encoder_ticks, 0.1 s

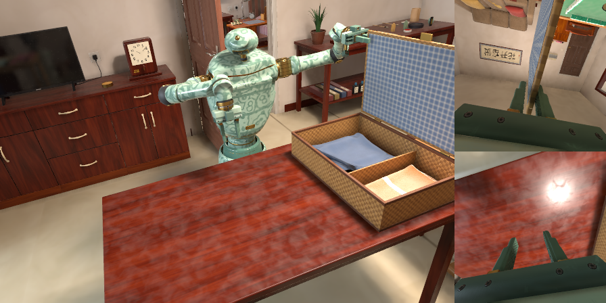R joints 125 48 -92 92 131 -113 84, 607 -275 980, 22 0 -98, 5 100 2, 50. L joints 121 78 -65 115 68 -62 60, 602 393 1251, 100 -1 0, 1 100 6, 18. Torso joints 174. Base. Camera 1696 -647 1596, -82 26 -51, 36 93 -10
3468,2594,1006,3091,3536,767,3001,50,3424,2936,1312,3361,2826,1342,2734,18,174,0,0,2048

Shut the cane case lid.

3472,2595,1006,3093,3540,764,3003,50,3446,2905,1292,3395,2803,1288,2760,18,172,0,0,2048
